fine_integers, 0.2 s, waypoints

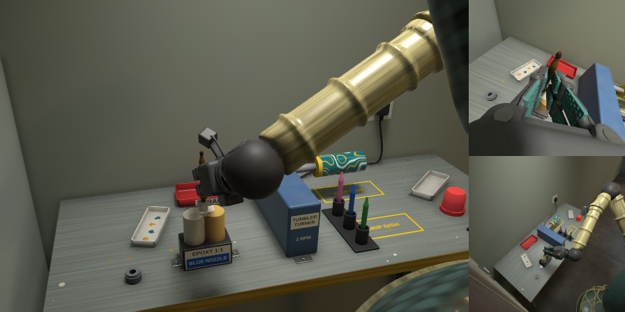R 683 -1 194, 86 1 -50, 1 -100 0, 10. Camera -46 263 613, 83 -37 -43, -41 -91 -1
68329,-56,19421,-27226,-184,-15622,1015

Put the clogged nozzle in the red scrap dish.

68132,-19,20402,-27243,-215,-15657,787
